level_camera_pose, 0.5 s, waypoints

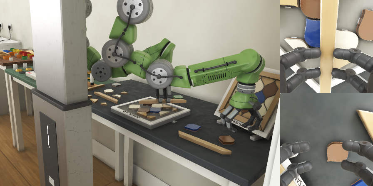R 378 403 900, 0 100 1, -98 0 -19, 47, tips 18 -31 131, 18 32 131, -18 32 131, -18 -31 131. L 118 403 1203, 0 100 0, -12 0 99, 17, tips 19 17 129, 18 -16 130, -18 -16 130, -18 17 130. Base. Camera 463, 1 29 96, 100 -3 0
R594601475500600501402500481047t500500500i500500500m500500500r500500500 L530601551500600500488500599017t500500500i500500500m500500500r500500500 B500500500

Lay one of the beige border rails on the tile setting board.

R594601475500600501402500481048i500499500r500501500 L532601538500600500451500587002t500491496i500515492m500514493r500485493
